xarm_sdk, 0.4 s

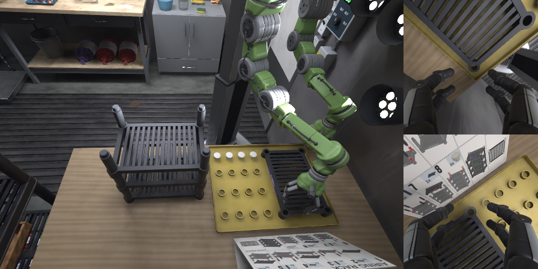R 612 -389 159, 14 -35 -93, -94 -35 -1, 61, tips 18 -39 146, 18 38 147, -18 39 146, -18 -39 146. L 480 -57 158, -1 9 -100, -99 -17 0, 62, tips 18 39 147, 18 -39 147, -18 -39 146, -18 39 146. Base. Camera 564 -904 947, -44 43 -79, 63 78 7
right.set_servo_cartesian([612.3, -389.1, 158.6, -179.2, -21.9, -69.6])
right.set_gripper_position(411)
right.move_thumb(18.4, -38.6, 146.5)
right.move_index(18.4, 38.4, 146.8)
right.move_middle(-18.4, 38.5, 146.5)
right.move_ring(-18.4, -38.7, 146.4)
left.set_servo_cartesian([479.9, -57.2, 157.9, -179.9, 5.0, -80.3])
left.set_gripper_position(417)
left.move_thumb(18.2, 39.2, 146.7)
left.move_index(18.4, -38.7, 146.6)
left.move_middle(-18.4, -38.7, 146.3)
left.move_ring(-18.4, 38.6, 146.3)
base.move(0.0, 0.0, 0.0)

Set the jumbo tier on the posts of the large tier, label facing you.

right.set_servo_cartesian([616.3, -398.8, 86.2, -179.8, -17.5, -79.1])
right.set_gripper_position(413)
right.move_thumb(18.4, -38.8, 146.5)
right.move_index(18.4, 38.8, 146.8)
right.move_middle(-18.4, 38.8, 146.5)
right.move_ring(-18.4, -39.0, 146.4)
left.set_servo_cartesian([463.9, -29.1, 84.9, -179.9, 11.8, -79.9])
left.set_gripper_position(422)
left.move_thumb(18.2, 39.3, 146.7)
left.move_index(18.4, -39.3, 146.5)
left.move_middle(-18.4, -38.2, 146.3)
left.move_ring(-18.4, 38.0, 146.3)
